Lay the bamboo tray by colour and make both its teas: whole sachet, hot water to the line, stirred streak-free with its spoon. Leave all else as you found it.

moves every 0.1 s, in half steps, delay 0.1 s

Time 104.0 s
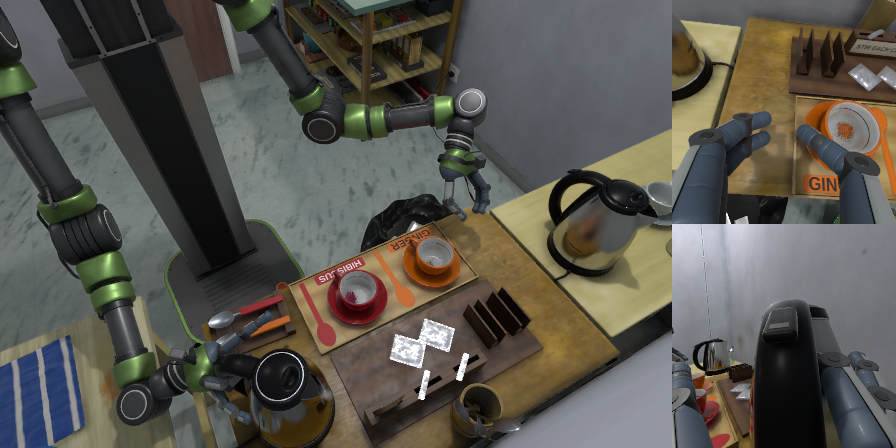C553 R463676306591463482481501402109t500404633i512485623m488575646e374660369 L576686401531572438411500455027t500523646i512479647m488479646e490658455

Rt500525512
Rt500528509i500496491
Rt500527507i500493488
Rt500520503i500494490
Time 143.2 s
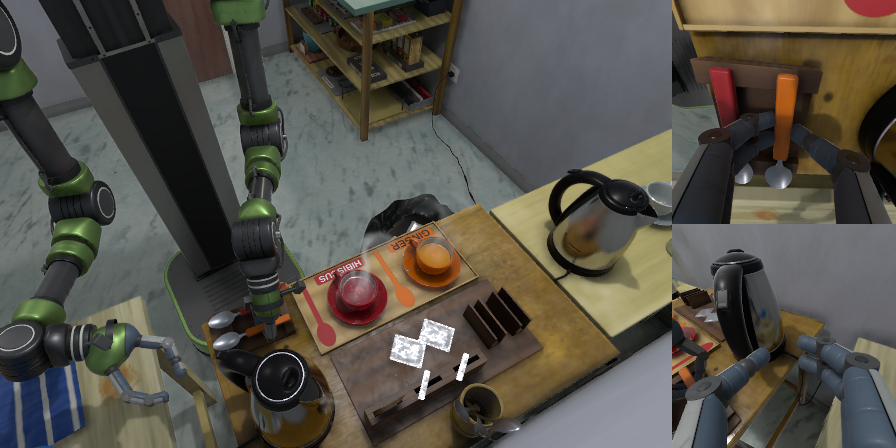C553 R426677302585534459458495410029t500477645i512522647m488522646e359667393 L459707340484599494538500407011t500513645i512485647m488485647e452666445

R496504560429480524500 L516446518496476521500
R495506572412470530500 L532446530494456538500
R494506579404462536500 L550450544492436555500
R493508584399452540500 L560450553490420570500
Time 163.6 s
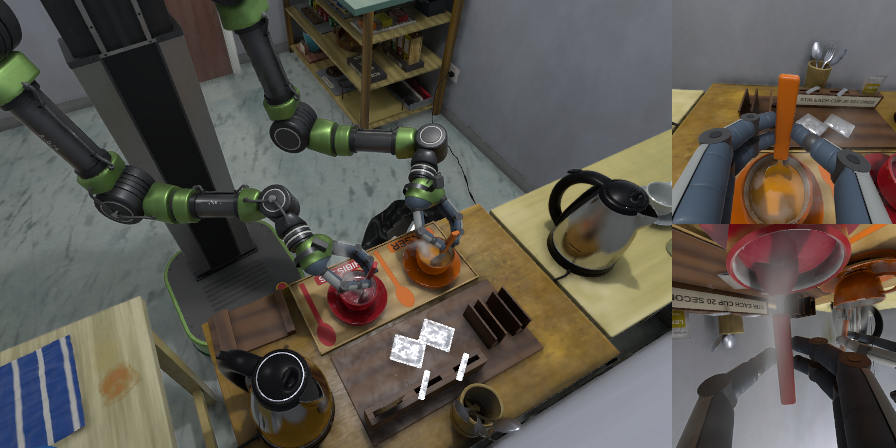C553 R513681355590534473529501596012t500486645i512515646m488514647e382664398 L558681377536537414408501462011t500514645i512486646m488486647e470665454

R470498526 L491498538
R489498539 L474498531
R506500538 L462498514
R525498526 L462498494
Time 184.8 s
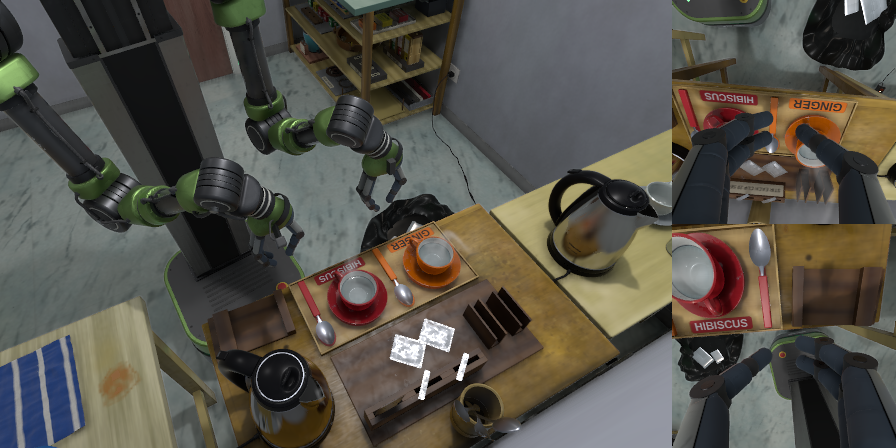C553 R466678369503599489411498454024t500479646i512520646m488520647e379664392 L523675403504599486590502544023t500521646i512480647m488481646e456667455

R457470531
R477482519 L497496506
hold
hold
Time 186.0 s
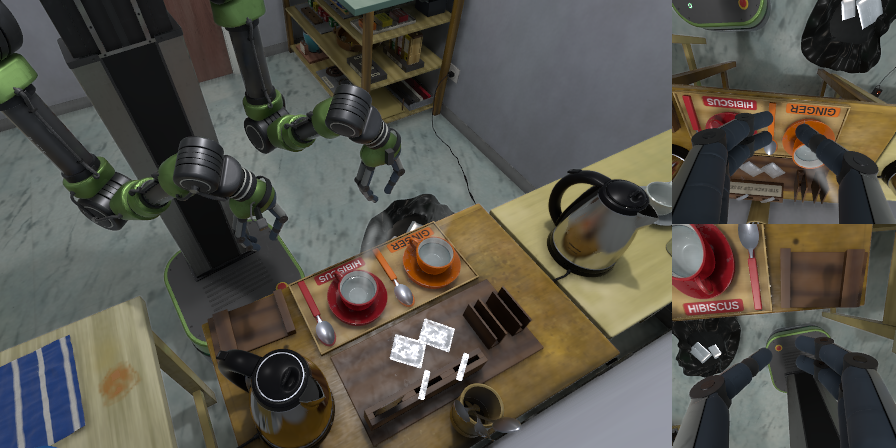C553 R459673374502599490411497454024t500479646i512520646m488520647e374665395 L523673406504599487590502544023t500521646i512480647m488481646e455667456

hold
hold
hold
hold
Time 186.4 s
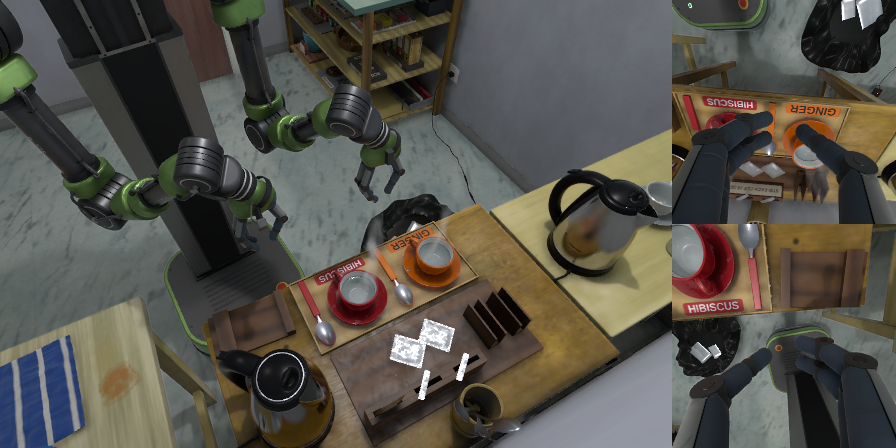C553 R459673374502599490411497454024t500479646i512520646m488520647e374665395 L523673406504599487590502544023t500521646i512480647m488481646e455667456

hold
hold
hold
hold
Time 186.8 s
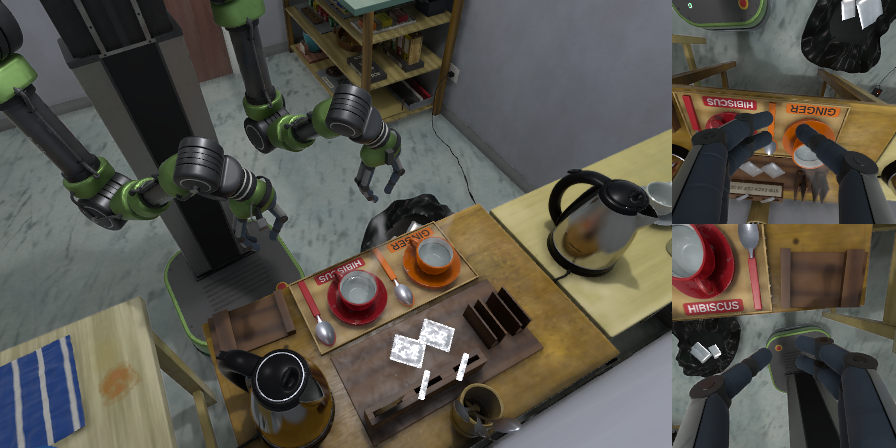C553 R459673374502599490411497454024t500479646i512520646m488520647e374665395 L523673406504599487590502544023t500521646i512480647m488481646e455667456

done
